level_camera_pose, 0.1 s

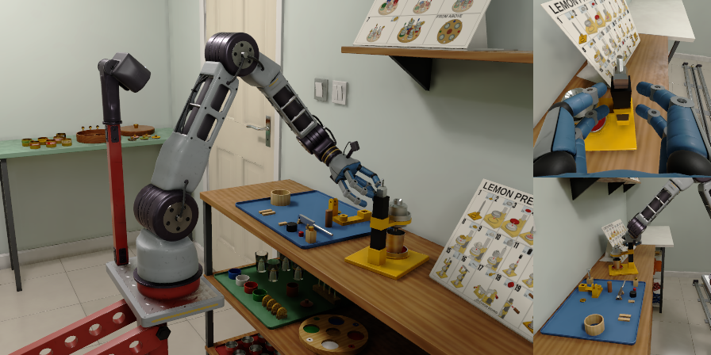R 295 423 1375, 61 53 -59, -69 0 -72, 40, tips 19 -28 147, 18 28 147, -18 28 146, -18 -28 147. Base. Camera 1449, 0 26 96, 100 -1 0
R574606594561553441431500428040t500500500i500500500m500500500r500500500 B500500500

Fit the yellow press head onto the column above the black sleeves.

R574606595561554442429503429041t500499500i500502500m500502500r500498500
